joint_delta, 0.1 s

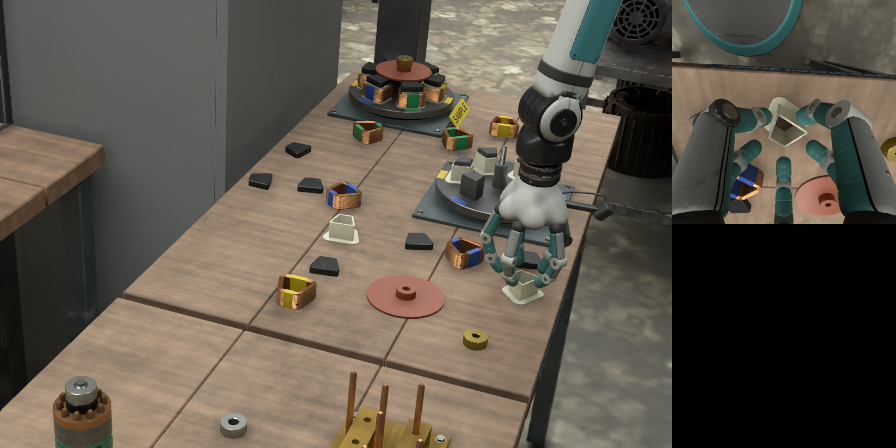R joints -37 35 131 0 14 -1, 354 224 904, 0 0 -100, 78 63 0, 51, tips 0 -34 146, 33 -11 146, 20 27 146, -20 27 146, -32 -11 147. Torso joints 804. Base. Camera 219 1644 1707, 26 -84 -47, -94 -32 6

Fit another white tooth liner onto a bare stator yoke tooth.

R501523494500483499498t500501500i500501500m500500500r501500500l502501500
